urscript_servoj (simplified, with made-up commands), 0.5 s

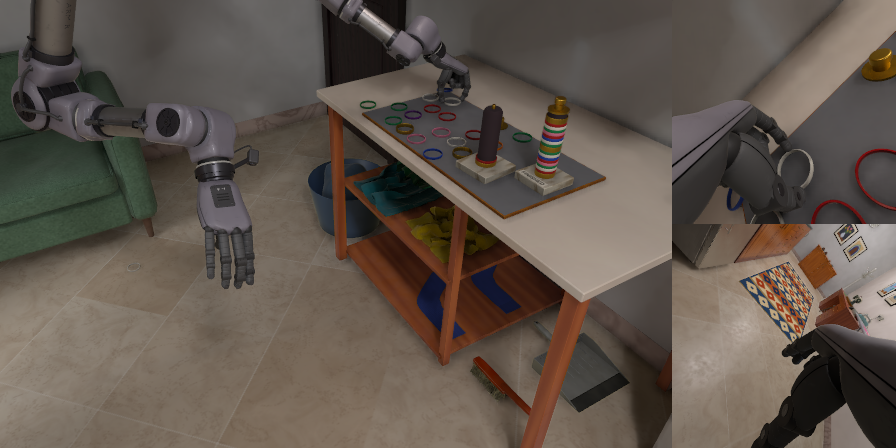R joints -28 12 126 158 72 -147, 299 -289 766, -8 -23 -97, 89 -46 3, 96, tips 15 -12 123, 26 105 124, 5 106 125, -16 106 122, -40 102 103. L joints -20 43 71 9 -30 64, 304 666 695, 1 0 -100, -66 -75 -1, 29, tips 15 -14 124, 23 -72 126, 5 -44 71, -11 -40 63, -27 -38 57. Torso joints 468. Base. Camera 855 -779 1363, -45 66 -59, 84 54 -4
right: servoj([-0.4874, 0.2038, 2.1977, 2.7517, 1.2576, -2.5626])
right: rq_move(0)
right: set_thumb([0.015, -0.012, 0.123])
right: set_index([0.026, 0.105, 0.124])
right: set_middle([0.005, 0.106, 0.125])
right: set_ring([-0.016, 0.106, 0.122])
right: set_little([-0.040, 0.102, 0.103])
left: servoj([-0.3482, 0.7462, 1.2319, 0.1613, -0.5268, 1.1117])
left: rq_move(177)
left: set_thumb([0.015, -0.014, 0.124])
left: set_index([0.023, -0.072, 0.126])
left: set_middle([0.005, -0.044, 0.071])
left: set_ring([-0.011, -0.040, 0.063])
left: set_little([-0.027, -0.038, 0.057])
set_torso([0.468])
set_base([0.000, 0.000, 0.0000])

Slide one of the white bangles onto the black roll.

right: servoj([-0.4880, 0.2015, 2.1977, 2.7503, 1.2563, -2.5635])
left: servoj([-0.3650, 0.7518, 1.5636, 0.1025, -0.8429, 1.1943])
left: rq_move(217)
left: set_thumb([0.016, -0.019, 0.124])
left: set_index([0.023, -0.067, 0.125])
left: set_middle([0.005, -0.044, 0.069])
left: set_ring([-0.011, -0.041, 0.061])
left: set_little([-0.027, -0.039, 0.055])
set_base([0.000, 0.000, -0.0001])
